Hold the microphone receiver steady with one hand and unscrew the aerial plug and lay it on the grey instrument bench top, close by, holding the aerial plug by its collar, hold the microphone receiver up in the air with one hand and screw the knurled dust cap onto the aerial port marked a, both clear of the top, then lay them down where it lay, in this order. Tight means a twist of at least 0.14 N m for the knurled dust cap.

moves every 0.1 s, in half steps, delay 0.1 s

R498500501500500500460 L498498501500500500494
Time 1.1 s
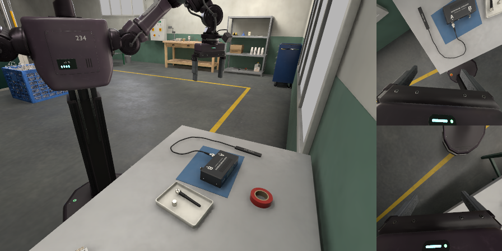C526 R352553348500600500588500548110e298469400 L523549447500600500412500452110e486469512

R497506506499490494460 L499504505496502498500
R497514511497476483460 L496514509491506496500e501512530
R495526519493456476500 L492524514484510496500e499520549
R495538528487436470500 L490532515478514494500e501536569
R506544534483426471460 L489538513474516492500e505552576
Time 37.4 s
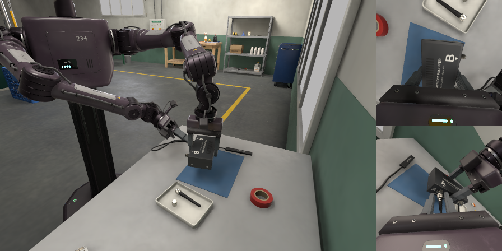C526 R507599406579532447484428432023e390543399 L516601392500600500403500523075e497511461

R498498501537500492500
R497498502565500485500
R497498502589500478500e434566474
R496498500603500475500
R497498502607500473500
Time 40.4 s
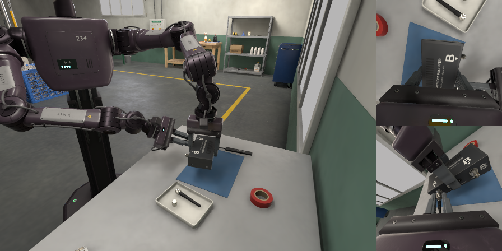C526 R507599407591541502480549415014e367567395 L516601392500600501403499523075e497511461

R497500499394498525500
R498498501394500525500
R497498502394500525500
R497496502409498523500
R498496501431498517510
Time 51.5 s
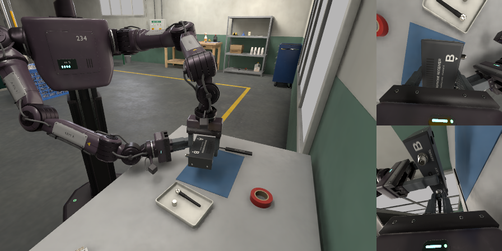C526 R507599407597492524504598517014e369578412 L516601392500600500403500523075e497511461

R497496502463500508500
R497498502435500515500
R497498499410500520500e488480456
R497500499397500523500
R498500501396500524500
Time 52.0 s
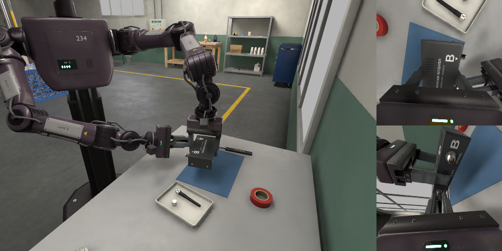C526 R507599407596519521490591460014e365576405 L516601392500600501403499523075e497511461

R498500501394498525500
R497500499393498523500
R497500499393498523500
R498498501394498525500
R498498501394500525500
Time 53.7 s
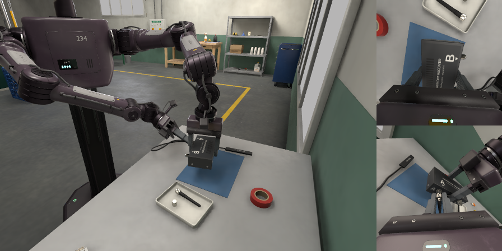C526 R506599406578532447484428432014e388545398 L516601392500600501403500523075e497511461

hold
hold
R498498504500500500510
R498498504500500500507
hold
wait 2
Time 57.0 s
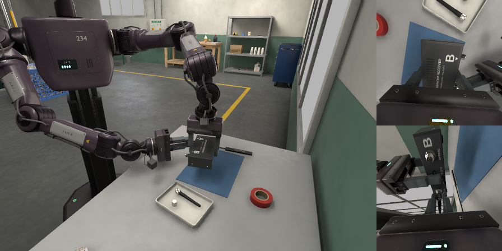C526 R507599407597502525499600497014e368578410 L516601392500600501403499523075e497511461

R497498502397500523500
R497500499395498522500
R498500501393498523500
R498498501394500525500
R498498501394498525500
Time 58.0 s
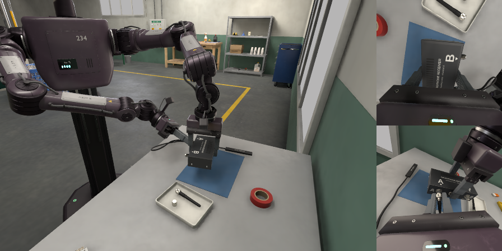C526 R506599406581540457480449416014e381552394 L516601392500600501403500523075e497511461

R499494503459498510507
R498496504485500502500
R498496504497500499500
hold
R498498501515498498500
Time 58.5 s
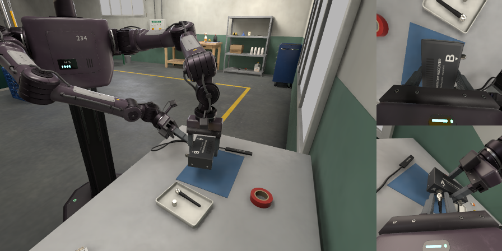C526 R506599406578532447484428433023e388545399 L516601392500600500403500523075e497511461

R499498503537500492500
R497500502564500483500
R496500505591500477500
R497498502603500475500e430580495
R498496501606500475500
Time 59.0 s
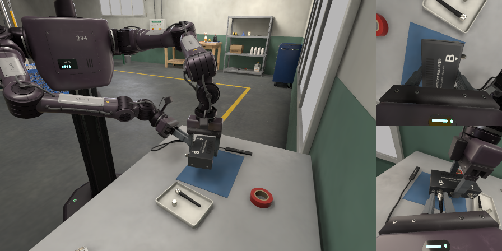C526 R507599407584546470478479405021e378554394 L516601392500600500403500523075e497511461

R497498502608500474500
R498496504607500473500
R497498502605498474500
R498496504605498474500
R498494504608500474500
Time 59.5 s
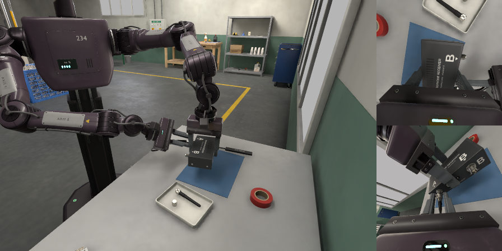C526 R507599407594531514485575436021e365572399 L516601392500600500403500523075e497511461

R498494504607500473500
R497496502591500477500
R497496502569500483479
R497494502541500488500
R495496503516500495500
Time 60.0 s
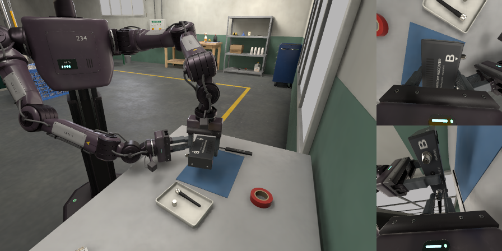C526 R507599407597494524503599514021e369578412 L516601392500600500403500523075e497511461

hold
hold
hold
R498496501
R498496501485500502500
R498498501463500508500
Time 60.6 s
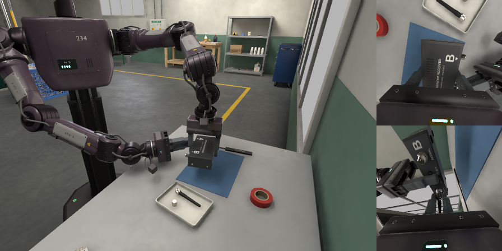C526 R507599407597492524504598517014e369578413 L516601392500600500403500523075e497511461

R496498500435500515500
R496498500410500520500
R498498501397500523500
R498500501394500525500
R498500501394498525500e516460463
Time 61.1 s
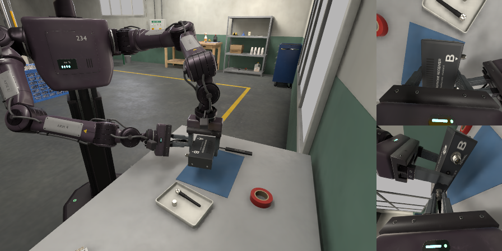C526 R507599407595524519488586451014e365574403 L516601392500600501403499523075e497511460

R497498499393498523500
R498498501393498523500
R498496501394498525500
R498496501396498524500
R498496501394498525500
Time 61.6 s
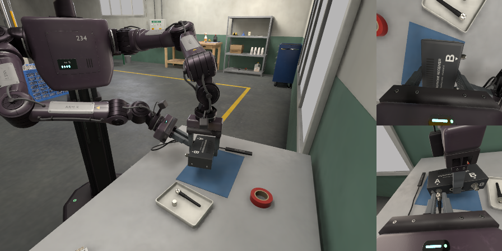C526 R506599407586547479477498403014e372561394 L516601392500600501403499524075e497511461

R498496501408498521500
R499494503431498517500
R499494503458498511500
hold
R498496504497500499500
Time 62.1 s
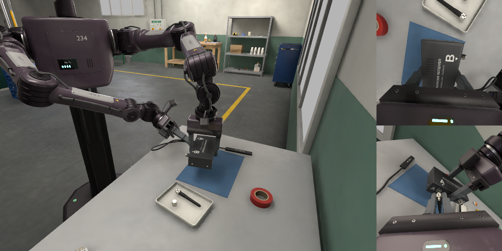C526 R506599406578533447484429431014e387546398 L517601392499600501403499523075e497511461

hold
R500496504500498500510
R500496504500498500507
hold
hold
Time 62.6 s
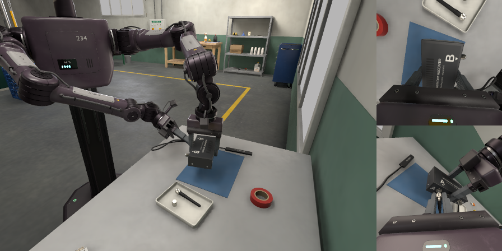C526 R506599406578533447484428433014e388546398 L516601392499600501403499523075e497511461

hold
R497498502516500495500
R497498502538500490500
R496500500565500485500
R497500502590500480500
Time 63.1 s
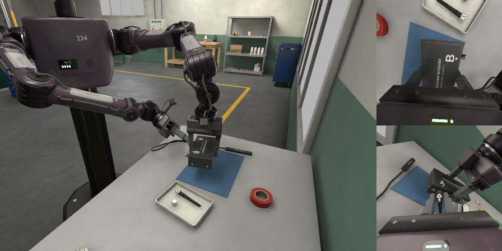C526 R507599407580537452482439423021e385548397 L516601392500600500403500523075e497511461

R497498502603500475500
R497496502607500473500
R497496502608500474500
R497496502608498474500
R498496501607498473500
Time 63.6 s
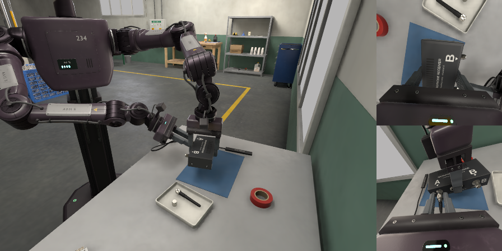C526 R507599407589544494478532408021e368567396 L516601392500600500403500523075e497511461

R498496501607500473500
R497496502606500475500
R497496502606500475500
R497496502593500476500
R497496502570500480479
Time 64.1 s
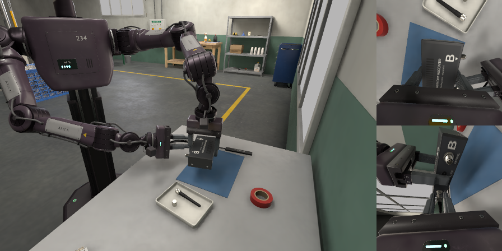C526 R507599406597509524495599484021e366577408 L516601392500600500403500523075e497511461

R497496502541500488500
R497496502516500495500
hold
hold
R497496502
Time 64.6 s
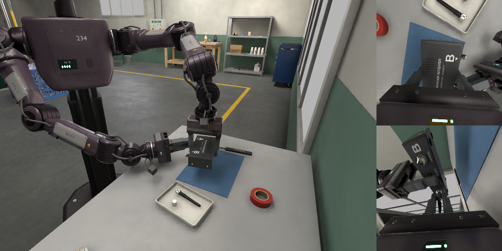C526 R507599407597491524504598519014e370578413 L516601392500600500403500523075e497511461

hold
R497496502485500502500
R497496502463500508500
R497496502435500515500
R497496502408500521500
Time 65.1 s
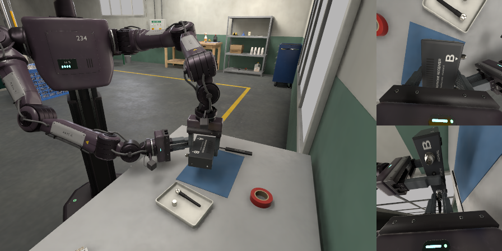C526 R507599407597501525499600499014e368578411 L516601392500600501403499523075e497511461

R497498502396498524500
R497498502393498523500
R497498502393498523500
R499498503393498523500
R499498503394500525500
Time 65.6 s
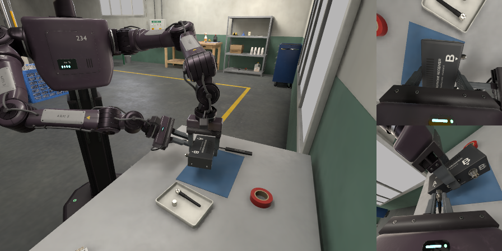C526 R506599407591541502480549415014e366570397 L516601392500600501403499523075e497511460

R498498504394500525500
R498498504392498526500
R498498504392498526500
R499496503406498522500
R499494503431498517500
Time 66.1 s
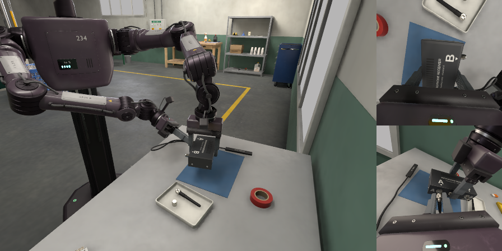C526 R506599407581540456480448417014e381552394 L516601392500600501403500524075e497511461

R495494503458500511500
R490496503483500503500
hold
hold
hold
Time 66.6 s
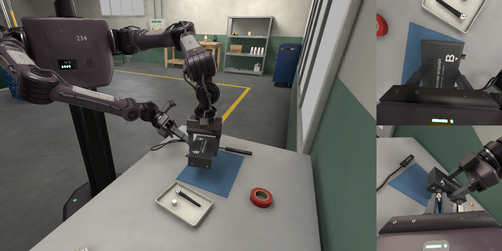C526 R505599407578532447485427434014e388545398 L516601392500600501403499523075e497511461

hold
hold
Re508488502
R495498503
R485498506
R478500510506500499500
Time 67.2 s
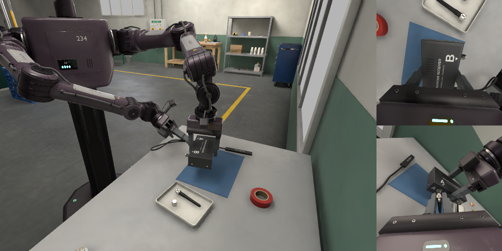C526 R505599407578532447485427433014e389543398 L516601392500600501403499523075e497511461

R487514517529506490500
R501528530553512481500
R509534536564514479500
R509534536564514479500
R508532534563514477500
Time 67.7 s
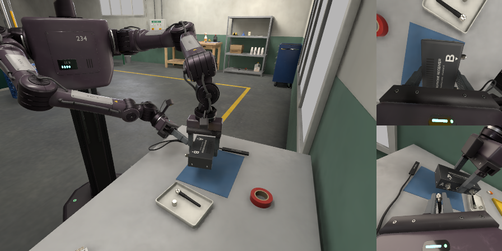C526 R505604413579541454472457414014e385552399 L516601392500600500403500523075e497511461

R506532531558512480500
R503528521537506488500
R500526512515502494500
R499524505
R497522502502500499512
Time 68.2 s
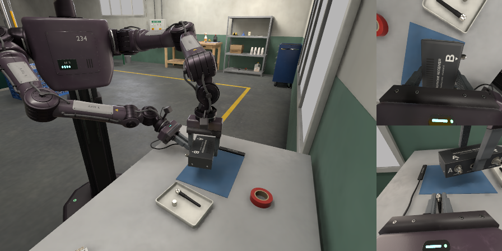C526 R507613420581547465461500408014e382563405 L516601392500600500403500523075e497511461

R497512499
hold
hold
hold
hold
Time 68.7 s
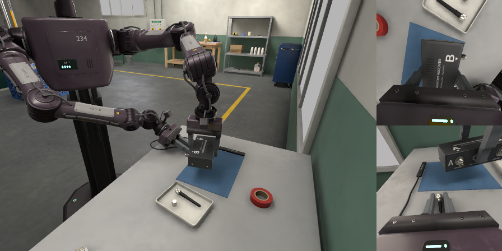C526 R507617420582547466461501408026e382563406 L516601392500600500403500523075e497511461

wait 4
R496498498
hold
hold
hold
R485476506
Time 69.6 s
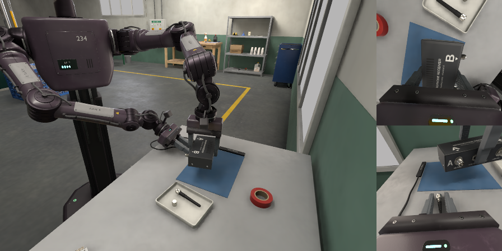C526 R507617420582547466461501408026e382563406 L516601392500600500403500523075e497511461

R472458507
R467458482502502503500
R466470450502502508500
R466480425504502511500
R465486412507504512500
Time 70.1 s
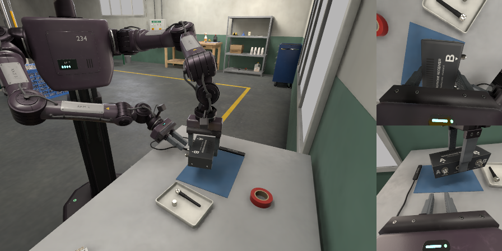C526 R499609413579551466460500408026e376562398 L516601392500600500403500523075e497511461

R463490408507504512500
R465490407505504513500
R469490407505504513500
R476490407508504514500
R486494409509504516500
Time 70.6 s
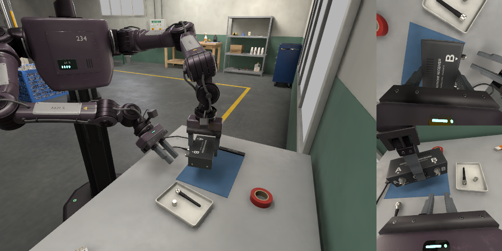C526 R491606387571562466457501410026e364562389 L516601392500600500403500523075e497511461

R496496410507504517500
R503494410507504517500
R506494411508504518500
R506496411508504518500
R504496419507504517500
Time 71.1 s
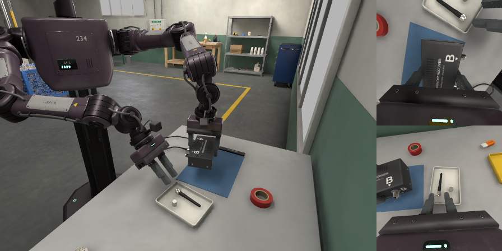C526 R492606361558576470453500412026e371555388 L516601392500600500403500523075e497511461

R501496453505504509500e547464521
hold
R493498500
R494496501
hold
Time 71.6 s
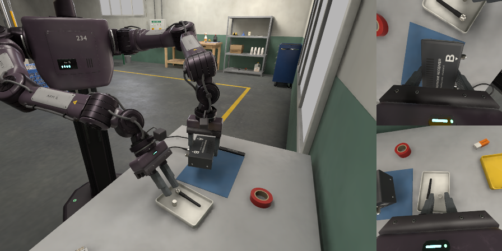C526 R492606352553580471452500413026e380548391 L516601392500600500403500523075e497511461

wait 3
R495496503
hold
R495496503
hold
hold
R501516497501500502500
